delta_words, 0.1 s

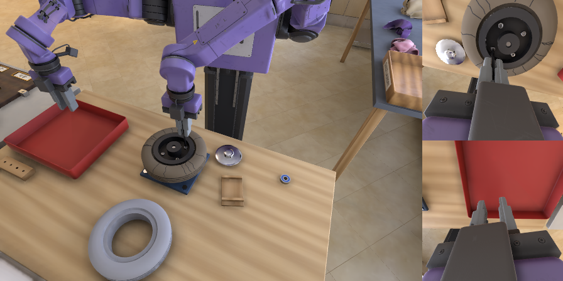R -429 466 573, 0 100 0, -98 0 21, 25. L -69 487 492, 0 100 0, -95 0 30, 8. Base. Camera 637, 1 73 68, 100 -2 0

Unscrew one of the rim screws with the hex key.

R right 0 L right 2 near 2 cw 41 close 8 B500500500
